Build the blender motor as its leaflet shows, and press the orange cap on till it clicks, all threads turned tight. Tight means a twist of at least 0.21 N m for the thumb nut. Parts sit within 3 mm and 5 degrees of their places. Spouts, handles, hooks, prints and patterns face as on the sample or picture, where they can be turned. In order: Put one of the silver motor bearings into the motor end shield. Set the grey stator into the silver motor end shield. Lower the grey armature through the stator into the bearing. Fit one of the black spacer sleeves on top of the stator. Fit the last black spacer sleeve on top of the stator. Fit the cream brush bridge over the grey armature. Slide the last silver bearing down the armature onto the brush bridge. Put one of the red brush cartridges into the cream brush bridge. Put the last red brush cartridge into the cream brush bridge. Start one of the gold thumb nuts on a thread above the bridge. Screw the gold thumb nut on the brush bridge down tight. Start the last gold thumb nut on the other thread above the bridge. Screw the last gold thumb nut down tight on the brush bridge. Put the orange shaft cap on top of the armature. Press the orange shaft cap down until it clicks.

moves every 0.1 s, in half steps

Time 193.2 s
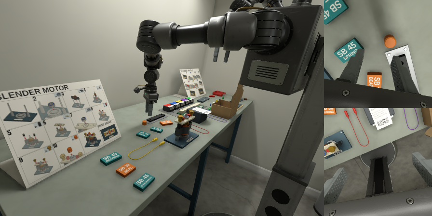C519 R589514515500600500572500569110e638411541 L493597490500600499462501593046e492497438

L476534527503482501500
L489518511
L497508503
hold
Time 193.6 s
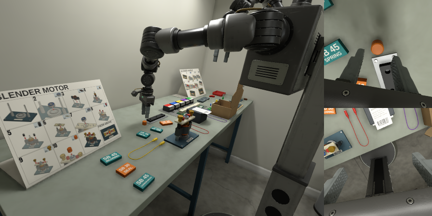C519 R589514515500600500572500569110e638411541 L489601494500600500455500589046e495500442

hold
hold
L502512499
L502526499498500501500
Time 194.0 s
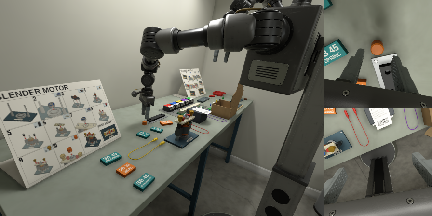C519 R589514515500600500572500569110e638411541 L489603494500600501455500589046e495501442

L501544497
L502552499
L502550499
L500536500
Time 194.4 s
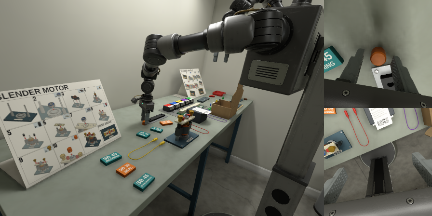C519 R589514515500600500572500569110e638411541 L490611494500600499455500589046e498507444

L500518500
hold
hold
hold
hold
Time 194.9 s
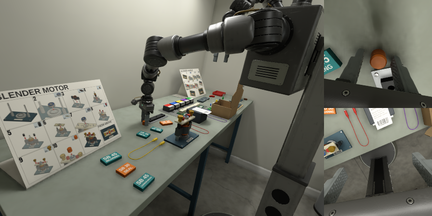C519 R589514515500600500572500569110e638411541 L490613494500600500455500589046e498508445

L500500500500500500460
L500500500500500500460
L500498500500500500460
L500498500500500500469
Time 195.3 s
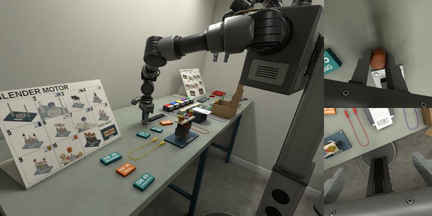C519 R589514515500600500572500569110e638411541 L490613494500600500455500589025e498508444

hold
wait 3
L502486499
L504470499
L516442492501496497500
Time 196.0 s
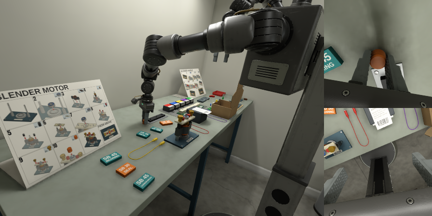C519 R589514515500600500572500569110e638411541 L490611494500600500455500589025e497507444

L533422481501490497500
L555412466500484500500
L571414457500480500500
L582420453499478498500e476454460
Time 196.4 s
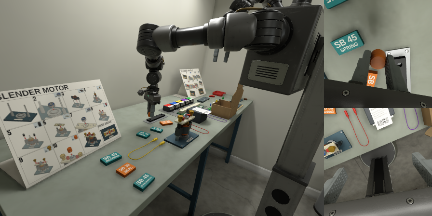C519 R589514515500600500572500569110e638411541 L499595488500600501447499585025e491497435

L588424451499476498500e482454471
L592428449497474499500e490448487
Re501502502 L591432447497472499500e495436498
L593436447497472499500e499430509
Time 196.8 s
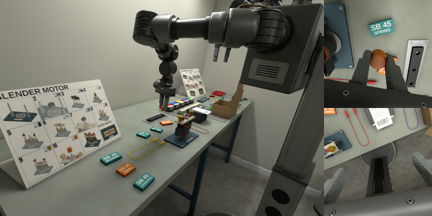C519 R589514515500600500572500569110e638411541 L516581479500600501433499575025e488487431

L596442443497474499500e507442517
L599444444499476498500e516436530
L597456445499480498500e519446538
L584480452497484499500
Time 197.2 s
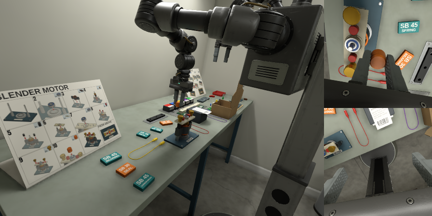C519 R589514515500600500572500569110e638412541 L534570468500600501422499563025e490475435

L565504464497488499500
L541526478
L518530491
L503522497
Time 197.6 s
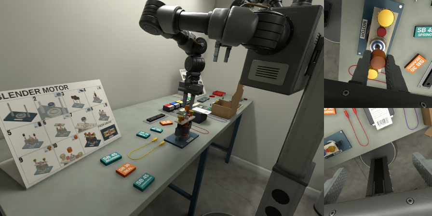C519 R589514515500600500572500569110e638411541 L543573463500600500419500559025e493478442

hold
hold
hold
hold
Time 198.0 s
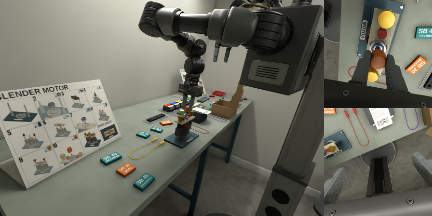C519 R589514515500600500572500569110e638411541 L543574463500600500419500559025e493479441

L501506502
L501510502
L501514502
L501512502
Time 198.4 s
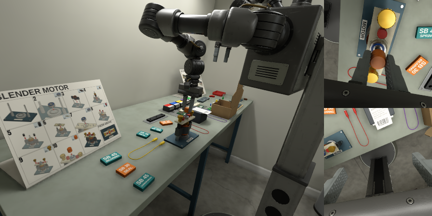C519 R589514515500600500572500569110e638411541 L543576463500600500419500559025e493481442

L500512500
L500510500
hold
hold
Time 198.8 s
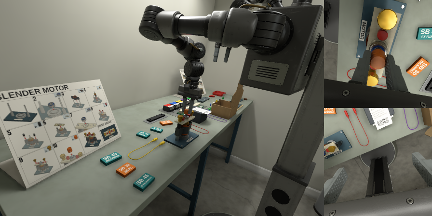C519 R589514515500600500572500569110e638411541 L543578463500600500419500559025e493483442

hold
L501504502
L501508502
L502510499
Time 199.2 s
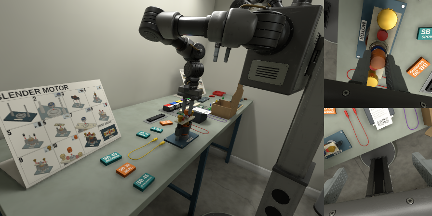C519 R589514515500600500572500569110e638411541 L543579463500600500419500559025e493483442

L500508500
L500506500
hold
hold
hold
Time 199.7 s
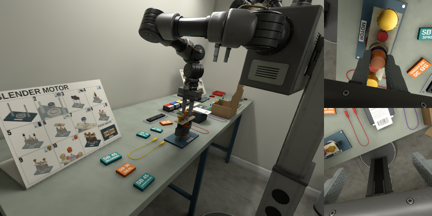C519 R589514515500600500572500569110e638411541 L543580463500600500419500559025e493485442

L500500500500500500511
hold
hold
hold
L502494499
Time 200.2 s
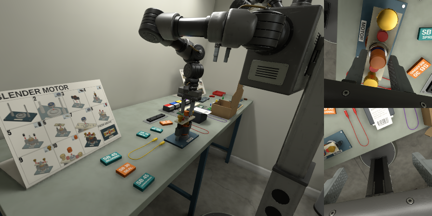C519 R589514515500600500572500569110e638411541 L543580463500600500419500559036e493485442

L500484500
L500474500
L499472498
L501478497
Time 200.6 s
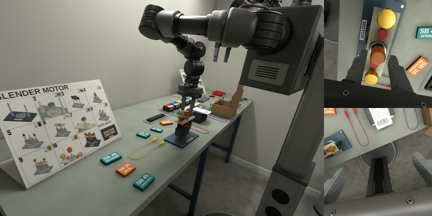C519 R589514515500600500572500569110e638411541 L543577463500600500419500559036e493481442

hold
L500496500
hold
hold
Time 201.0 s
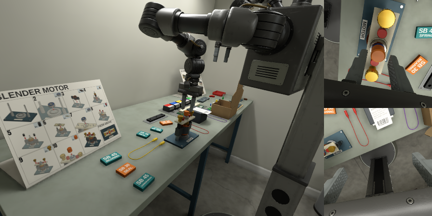C519 R589514515500600500572500569110e638411541 L543574463500600500419500559036e493480441

L500500500500500500464
hold
hold
hold
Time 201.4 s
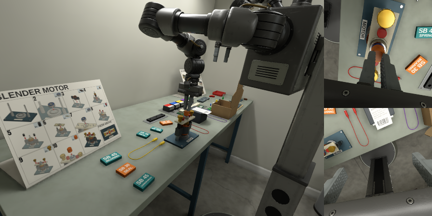C519 R589514515500600500572500569110e638411541 L543574463500600500419500559011e493480441

hold
hold
L502504499
L502512499
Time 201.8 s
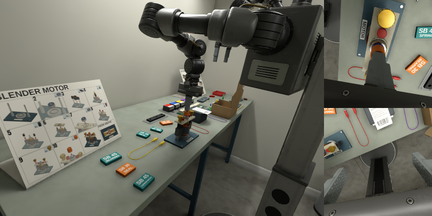C519 R589514515500600500572500569110e638411541 L543575463500600500419500559000e493480441

L500516500
hold
hold
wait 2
L500514500
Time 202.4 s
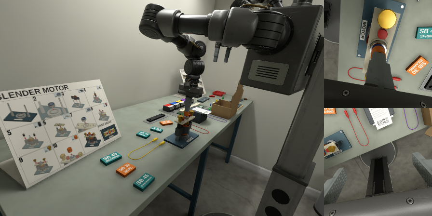C519 R589514515500600500572500569110e638412541 L543576463500600500419500559000e493481442

L500522500
L500528500
L498534501
L499534503
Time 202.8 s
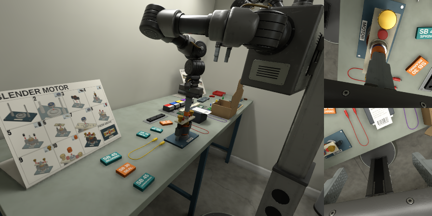C519 R590514514500600500572500569110e638411541 L543576463499600500419499559000e493482442

hold
hold
L499522503501500497540
L499504503501500497540e500496500
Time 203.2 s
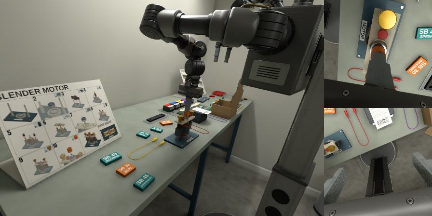C519 R590514514500600500572500569110e638412541 L543576463499600500419500559000e493482442

L499468503501500497540
L499428503500500500540
L502396499500498500530
L504396499
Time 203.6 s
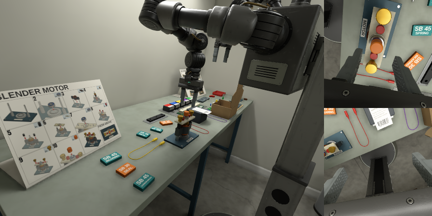C519 R588514515500600500572500569110e638411541 L543565464500600500419500559059e493471441

L503418497500500500500
L499448498
L496476500
L497492503
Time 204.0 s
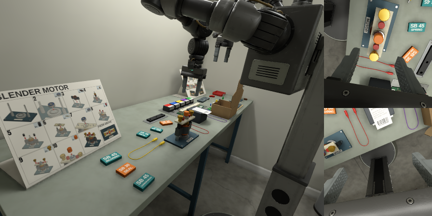C519 R589514515500600500572500569110e638411541 L543553463500600500419500559060e494460438

hold
hold
L502500499
hold
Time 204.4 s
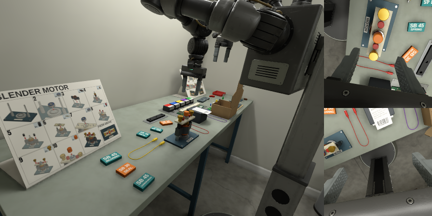C519 R589514515500600500572500569110e638411541 L543553463500600500419500559060e494460438

hold
hold
hold
hold
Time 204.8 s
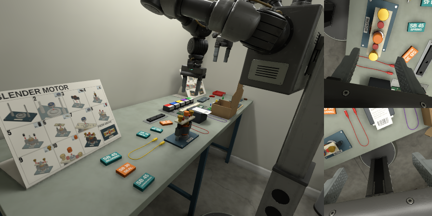C519 R589514515500600500572500569110e638411541 L543553463500600500419500559060e494460438

hold
hold
hold
hold
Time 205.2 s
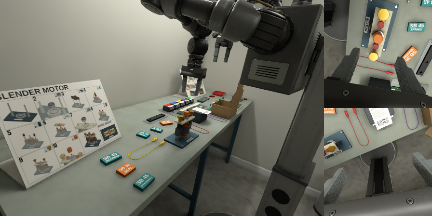C519 R589514515500600500572500569110e638411541 L543553463500600500419500559060e494460438

hold
hold
hold
hold
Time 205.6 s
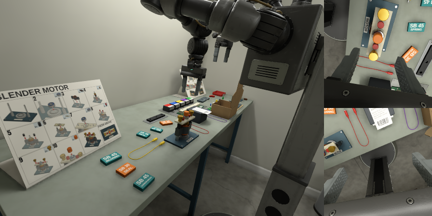C519 R589514515500600500572500569110e638411541 L543553463500600500419500559060e494460438

done
